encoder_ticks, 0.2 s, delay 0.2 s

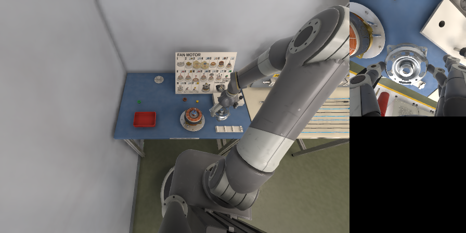R joints 17 34 15 120 -27 33 50, 517 -33 105, 1 0 -100, 68 -73 1, 107, tips 0 -70 176, 30 97 176, 0 60 178, -30 95 176. Torso joints 873. Base. Camera 3 171 873, 46 10 -88, 21 -98 0
2246,2429,2222,3415,1745,2419,2622,107,0,-70,176,30,97,176,0,60,178,-30,95,176,873,0,0,2048

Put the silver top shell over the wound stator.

2312,2389,2306,3436,1699,2466,2448,92,0,-44,177,30,95,176,0,24,173,-30,96,176,874,0,0,2048
